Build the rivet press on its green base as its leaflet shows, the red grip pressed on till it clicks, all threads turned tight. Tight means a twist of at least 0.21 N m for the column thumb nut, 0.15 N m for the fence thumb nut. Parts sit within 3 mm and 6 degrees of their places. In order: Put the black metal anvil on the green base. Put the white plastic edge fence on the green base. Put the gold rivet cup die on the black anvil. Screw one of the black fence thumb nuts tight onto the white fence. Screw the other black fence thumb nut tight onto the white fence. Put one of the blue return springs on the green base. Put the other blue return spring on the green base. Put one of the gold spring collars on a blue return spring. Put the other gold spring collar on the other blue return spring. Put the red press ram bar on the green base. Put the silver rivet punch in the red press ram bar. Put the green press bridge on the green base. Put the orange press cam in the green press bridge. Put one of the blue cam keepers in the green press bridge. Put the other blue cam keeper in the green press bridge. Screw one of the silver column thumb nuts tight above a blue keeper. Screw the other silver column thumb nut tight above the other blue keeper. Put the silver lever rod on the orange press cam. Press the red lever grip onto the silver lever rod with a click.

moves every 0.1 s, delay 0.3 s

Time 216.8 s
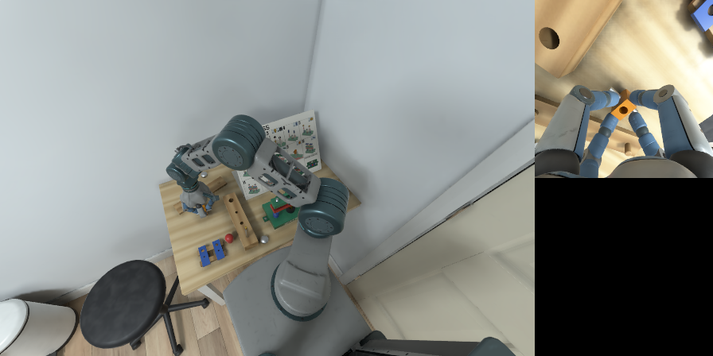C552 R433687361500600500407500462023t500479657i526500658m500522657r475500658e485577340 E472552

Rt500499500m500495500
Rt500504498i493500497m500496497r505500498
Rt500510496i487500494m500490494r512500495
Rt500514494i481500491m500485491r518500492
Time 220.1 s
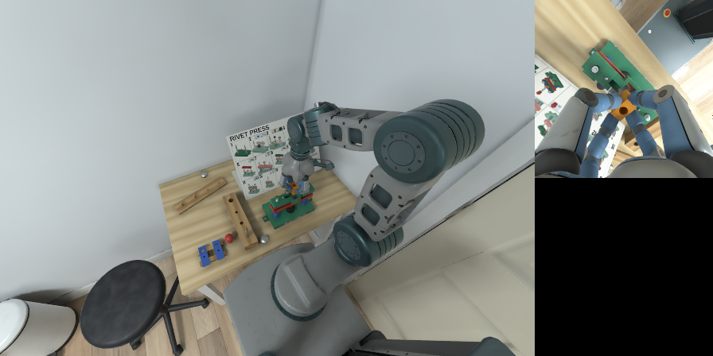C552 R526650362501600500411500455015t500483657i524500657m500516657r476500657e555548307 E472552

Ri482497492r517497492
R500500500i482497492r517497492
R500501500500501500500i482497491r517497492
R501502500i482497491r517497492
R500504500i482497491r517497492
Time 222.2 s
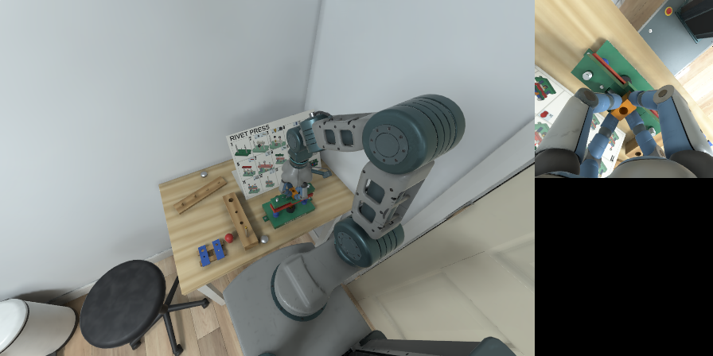C552 R526658362500600500410500456014t500483657i524500657m500516657r476500657e552548311 E472552

Rt500503498i495499498m500496498r505499498
Rt500499500i501500500m500501500r499500500
Rt500497500i503500500m500503500r497500500
Rt500495500i505500500m500505500r495500500
Rt500487500i510500500m500514500r489500500
Rt500489500i507500500m500512500r492500500
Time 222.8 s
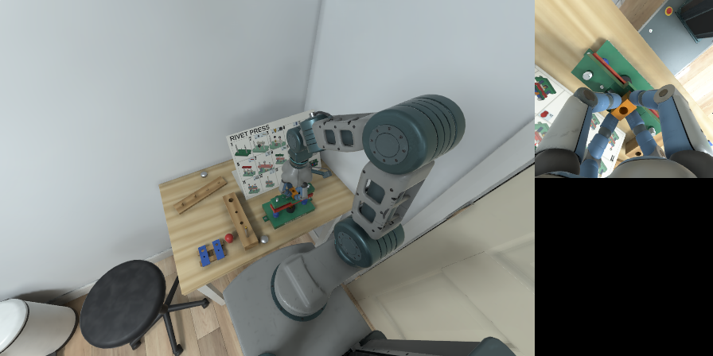C552 R526658362500600500410500456019t500481657i526500658m500518657r474500657e552548311 E472552

Rt500494500i501500499r498500500
Rr503500500
R500496500i498500500
R500492500
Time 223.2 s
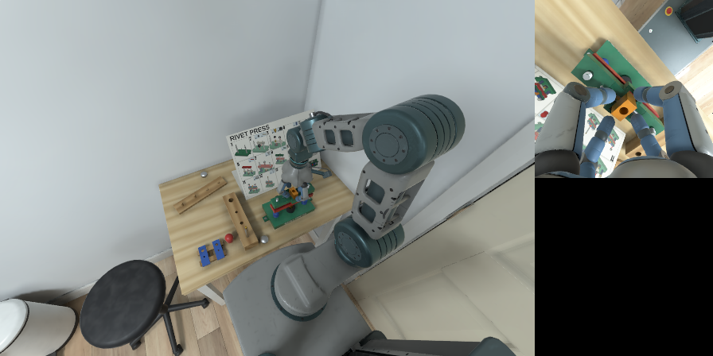C552 R526658362500600500410500456042t500469657i533500658m500530657r466500657e552548311 E472552

R500489500
R500488500
R500491500
hold
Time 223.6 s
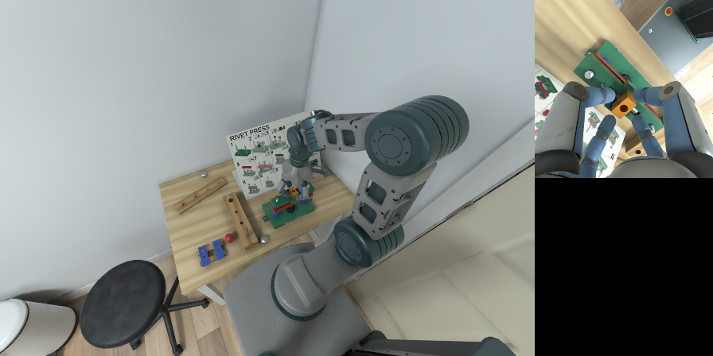C552 R526655362500600500410500456043t500469657i531500657m500531657r469500657e553548310 E472552

hold
hold
R493495496499502500500t500492500i507500500m500507500r492500500
R485490492499504500500
R472492484500511500500t500494500
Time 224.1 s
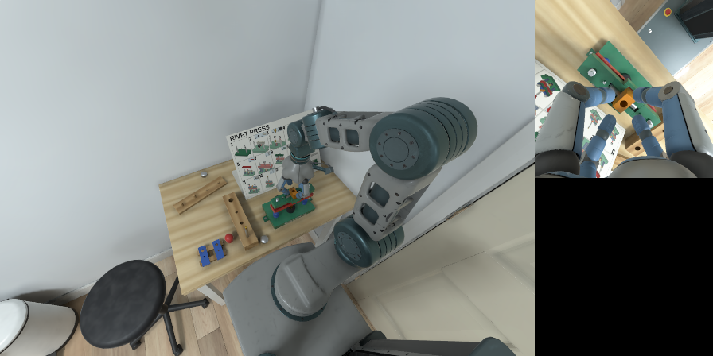C552 R526653362500600500410500456043t500469657i531500658m500531657r469500657e554548308 E472552

R462498478500520500500
R458504476500528500500e489501502
R459506477500533500500
R460508476500535500500
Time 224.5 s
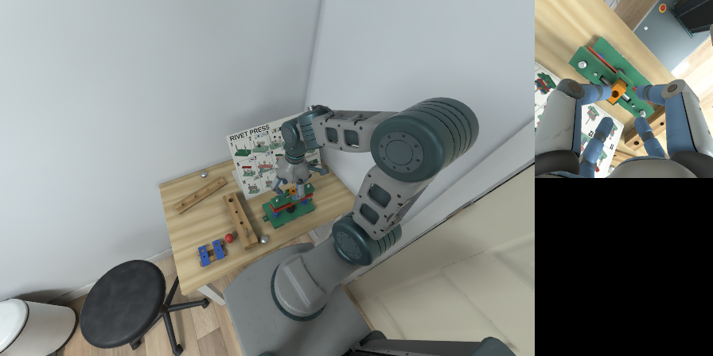C552 R518650357500600499406500467057t500462657i538500658m500538657r462500657e553547307 E472552

R459509478500535501500
R459510478500535501500
R461509476500535501500
R460510477500535501500
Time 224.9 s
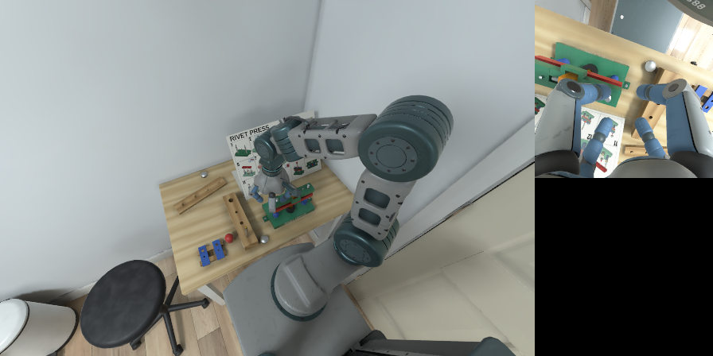C552 R500653347501600500401501513058t500461657i538500658m500538657r461500657e546549310 E472552

R460511478500535501500
R460512478500535500500e468504511
R461512477499535501500e466504512
R461513478499535501500e465505509
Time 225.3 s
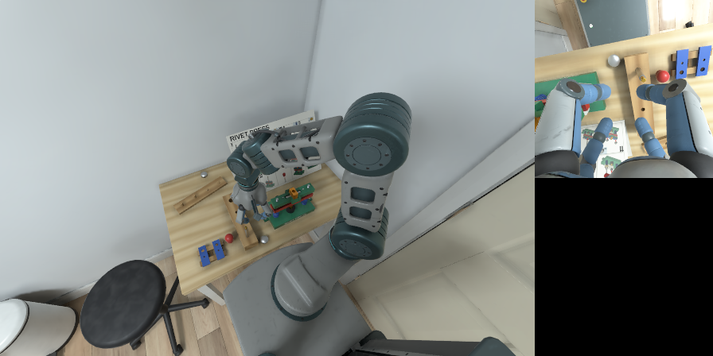C552 R481658337501600500424500565058t500461657i538500658m500538657r461500657e535551314 E472552

R462514478500535501500
R462515478500535500500
R463517478500536500500e463511501
R464519479500535501500
